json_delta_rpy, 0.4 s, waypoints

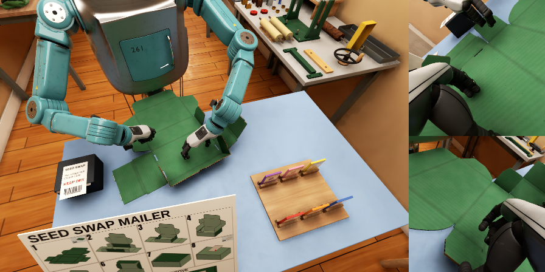R 415 -177 41, -19 -14 -97, -12 99 -12, 39, tips 16 9 113, 16 82 113, 6 44 74. L 533 3 16, -4 -1 -100, 0 100 -1, 75, tips 16 -1 124, 21 -90 126, 5 -91 124. Base. Camera 887 -161 667, -50 28 -82, 49 87 0

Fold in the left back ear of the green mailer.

{"right": {"position": {"x": -0.6, "y": 47.9, "z": 19.1}, "rotation": {"roll": -3.5, "pitch": -0.4, "yaw": 0.1}, "grip": 0.32, "thumb": {"thumb_x": -2.7, "thumb_y": 8.1, "thumb_z": -4.1}, "index": {"index_x": 0.0, "index_y": 0.0, "index_z": 0.1}, "middle": {"middle_x": 0.2, "middle_y": -0.4, "middle_z": 0.7}}, "left": {"position": {"x": -1.2, "y": 4.0, "z": -14.7}, "rotation": {"roll": 0.6, "pitch": 0.7, "yaw": 0.0}, "grip": 0.76, "thumb": {"thumb_x": -0.7, "thumb_y": -3.0, "thumb_z": 0.6}, "index": {"index_x": -0.2, "index_y": -0.4, "index_z": -0.1}, "middle": {"middle_x": -0.6, "middle_y": -0.6, "middle_z": 1.2}}, "base": {"forward": 0.2, "left": 0.1, "turn_left": 0.0}}
